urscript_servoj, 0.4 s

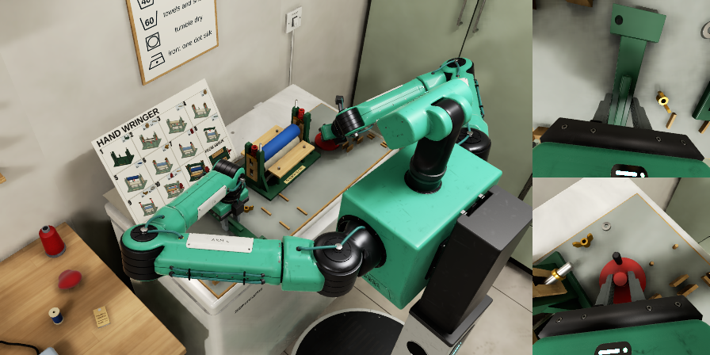R joints 81 57 -102 125 -141 81 -80, 553 -291 40, 53 -22 -82, -39 -92 0, 25. L joints 93 47 -109 118 -96 74 -106, 494 199 35, 0 0 -100, 6 -100 0, 36. Torso joints 628. Camera -268 775 1267, 49 -46 -74, -67 -74 2
servoj([1.4185, 1.0025, -1.7760, 2.1891, -2.4573, 1.4216, -1.3969]) # right
rq_move(197) # right
servoj([1.6209, 0.8216, -1.8948, 2.0539, -1.6760, 1.2983, -1.8419]) # left
rq_move(173) # left
set_torso([0.628])

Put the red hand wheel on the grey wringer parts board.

servoj([1.4124, 1.0019, -1.7788, 2.1853, -2.4632, 1.4154, -1.3972]) # right
rq_move(162) # right
servoj([1.6175, 0.8187, -1.8970, 2.0545, -1.6847, 1.2981, -1.8342]) # left
rq_move(149) # left
